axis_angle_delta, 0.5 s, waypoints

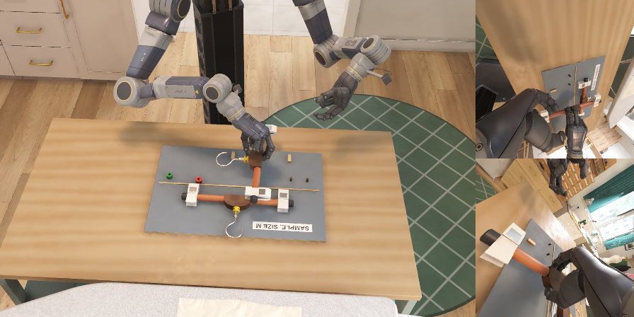R 496 -108 82, 33 -10 -94, 59 80 12, 33, tips 15 24 124, 23 70 125, 6 73 125, -10 43 56, -22 41 51. L 479 97 193, 15 -99 -3, -11 -5 99, 40, tips 15 -19 124, 24 -75 126, 7 -75 125, -10 -40 66, -21 -39 60. Base. Camera 1444 -514 1266, -61 22 -76, 34 94 0

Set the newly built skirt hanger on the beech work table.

right position: -6.0 -16.8 8.4; rotation: -0.52 0.76 0.40 3.3; gripper: 1.8; thumb: 0.2 2.9 -1.0; index: -0.2 -1.4 -0.4; middle: 0.0 -1.4 -0.4; ring: 0.0 0.0 0.0; little: 0.0 0.0 0.0
left position: 0.0 0.0 0.0; gripper: 4.0; thumb: 0.0 0.1 0.0; index: 0.0 0.0 0.0; middle: 0.0 0.0 0.0; ring: 0.0 0.0 0.0; little: 0.0 0.0 0.0
base: 0.0 0.0 0.0
